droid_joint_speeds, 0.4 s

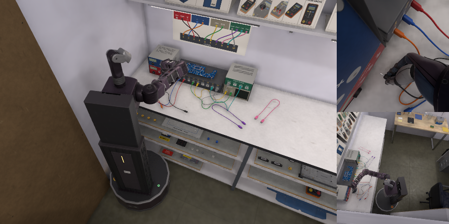R joints 88 30 -118 75 96 -47 158, 596 -102 845, 38 67 -63, -20 -61 -77, 6, tips 12 25 107, 19 43 106, 5 44 107, -10 38 102, -23 40 92. Torso joints 666. Base. Camera -845 -472 2125, 64 14 -76, 19 -98 -3

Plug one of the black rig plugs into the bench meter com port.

[-0.07, -0.10, 0.10, -0.33, 0.12, -0.09, -0.24, 1.00, 0.000, 0.005, -0.004, 0.000, -0.003, -0.002, 0.001, -0.001, -0.002, 0.000, 0.000, 0.000, 0.000, 0.000, 0.000, 0.000, 0.000, 0.000, 0.000]
